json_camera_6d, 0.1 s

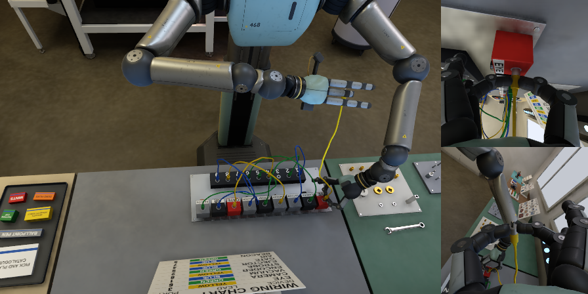R 358 -152 761, 97 5 23, 21 27 -94, 6, tips 0 -14 128, 23 77 145, 0 9 130, -23 86 142. L 417 204 1072, -63 51 59, 16 83 -54, 7, tips 0 14 129, 23 -78 145, 0 -10 130, -23 -77 145. Base. Camera 1049, 5 -56 -83
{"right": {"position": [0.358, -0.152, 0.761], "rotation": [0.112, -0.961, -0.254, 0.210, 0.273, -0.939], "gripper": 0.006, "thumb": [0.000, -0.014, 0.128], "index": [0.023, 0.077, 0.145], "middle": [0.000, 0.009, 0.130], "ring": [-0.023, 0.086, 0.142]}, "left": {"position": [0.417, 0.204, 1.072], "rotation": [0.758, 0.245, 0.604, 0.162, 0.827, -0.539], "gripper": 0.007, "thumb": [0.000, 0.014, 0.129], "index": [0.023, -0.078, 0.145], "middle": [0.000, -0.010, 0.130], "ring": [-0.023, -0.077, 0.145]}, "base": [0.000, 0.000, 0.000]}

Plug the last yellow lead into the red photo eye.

{"right": {"position": [0.359, -0.150, 0.761], "rotation": [0.113, -0.960, -0.255, 0.211, 0.274, -0.938], "gripper": 0.000, "thumb": [0.000, 0.001, 0.118], "index": [0.023, 0.077, 0.145], "middle": [0.000, -0.016, 0.111], "ring": [-0.023, 0.088, 0.140]}, "left": {"position": [0.418, 0.208, 1.081], "rotation": [0.762, 0.237, 0.602, 0.164, 0.830, -0.534], "gripper": 0.000, "thumb": [0.000, -0.003, 0.117], "index": [0.023, -0.078, 0.145], "middle": [0.000, 0.017, 0.110], "ring": [-0.023, -0.077, 0.145]}, "base": [0.000, 0.000, 0.000]}
